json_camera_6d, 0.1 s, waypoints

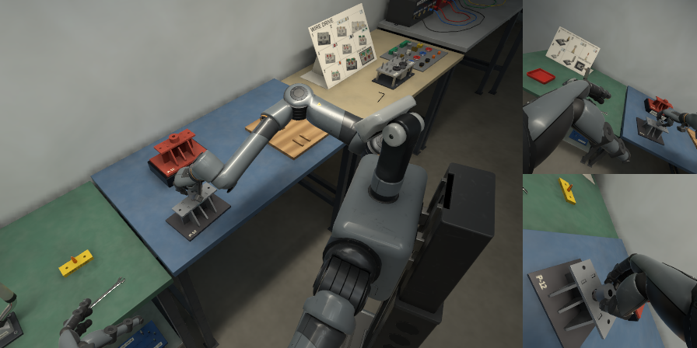R -234 60 1150, 13 46 88, -95 -19 24, 27, tips 17 25 123, 25 69 125, 6 68 125, -14 42 56. L -295 276 658, 29 -23 93, 96 9 -28, 96, tips 17 13 122, 29 -106 123, 6 -107 125, -18 -107 121. Base. Camera 954, -4 -71 -70
{"right": {"position": [-0.234, 0.060, 1.150], "rotation": [-0.283, 0.864, -0.416, -0.951, -0.195, 0.241], "gripper": 0.027, "thumb": [0.017, 0.025, 0.123], "index": [0.025, 0.069, 0.125], "middle": [0.006, 0.068, 0.125], "ring": [-0.014, 0.042, 0.056]}, "left": {"position": [-0.295, 0.276, 0.658], "rotation": [0.019, -0.969, -0.244, 0.956, 0.089, -0.278], "gripper": 0.096, "thumb": [0.017, 0.013, 0.122], "index": [0.029, -0.106, 0.123], "middle": [0.006, -0.107, 0.125], "ring": [-0.018, -0.107, 0.121]}, "base": [0.000, 0.000, 0.000]}

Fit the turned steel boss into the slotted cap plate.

{"right": {"position": [-0.234, 0.066, 1.155], "rotation": [-0.277, 0.867, -0.414, -0.953, -0.191, 0.237], "gripper": 0.014, "thumb": [0.022, 0.063, 0.106], "index": [0.024, 0.047, 0.118], "middle": [0.006, 0.048, 0.116], "ring": [-0.013, 0.041, 0.057]}, "left": {"position": [-0.294, 0.276, 0.658], "rotation": [0.019, -0.966, -0.258, 0.955, 0.094, -0.282], "gripper": 0.096, "thumb": [0.017, 0.013, 0.122], "index": [0.029, -0.106, 0.124], "middle": [0.006, -0.107, 0.125], "ring": [-0.018, -0.107, 0.121]}, "base": [0.000, 0.000, 0.000]}
